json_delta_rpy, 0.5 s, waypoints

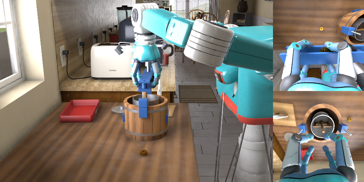R 446 -51 249, 0 -1 -100, 79 61 0, 39, tips 0 -26 123, 26 0 123, 0 26 123, -26 0 123. L 436 197 272, 0 -3 -100, 61 -79 2, 46, tips 0 30 122, 30 0 122, 0 -30 122, -29 0 122. Base. Camera 455 1204 534, 1 -96 -28, -100 -1 -3

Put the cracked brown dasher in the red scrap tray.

{"right": {"position": {"x": -7.6, "y": 18.7, "z": -11.2}, "rotation": {"roll": 0.2, "pitch": 0.0, "yaw": 0.0}, "grip": 0.32, "thumb": {"thumb_x": 0.0, "thumb_y": -0.7, "thumb_z": 0.0}, "index": {"index_x": -0.5, "index_y": 0.0, "index_z": 0.0}, "middle": {"middle_x": 0.0, "middle_y": -0.1, "middle_z": 0.1}, "ring": {"ring_x": 0.5, "ring_y": 0.0, "ring_z": 0.0}}, "left": {"position": {"x": -0.4, "y": -0.5, "z": 2.1}, "rotation": {"roll": -0.4, "pitch": 0.1, "yaw": 0.0}, "grip": 0.25, "thumb": {"thumb_x": 0.0, "thumb_y": -31.1, "thumb_z": -16.6}, "index": {"index_x": -43.0, "index_y": -1.0, "index_z": -29.9}, "middle": {"middle_x": 2.0, "middle_y": 43.0, "middle_z": -30.0}, "ring": {"ring_x": 43.0, "ring_y": -1.0, "ring_z": -31.0}}}
